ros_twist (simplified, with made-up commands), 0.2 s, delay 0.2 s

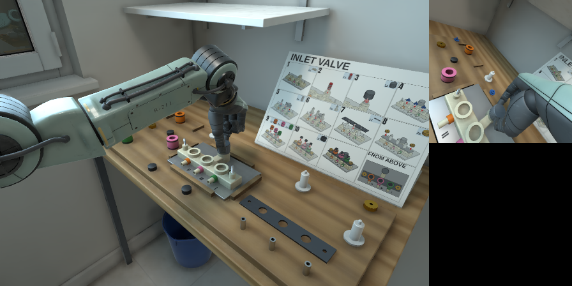R 427 -434 83, 0 1 -100, 90 -44 0, 14, tips 14 32 148, 21 79 149, 8 52 83, -14 49 74. Base. Camera -176 -351 448, 85 -8 -52, -11 -99 -2

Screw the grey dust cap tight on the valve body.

twist: {linear: {x: 0.000, y: -0.001, z: -0.002}, angular: {x: 0.01, y: 0.01, z: -1.10}}
gripper: {position: 0.000}
thumb: {thumb_x: 0.000, thumb_y: 0.000, thumb_z: 0.000}
index: {index_x: 0.000, index_y: 0.000, index_z: 0.000}
middle: {middle_x: 0.000, middle_y: 0.000, middle_z: -0.017}
ring: {ring_x: 0.000, ring_y: 0.004, ring_z: -0.012}
cmd_vel: {linear: {x: 0.000, y: 0.000}, angular: {z: 0.00}}
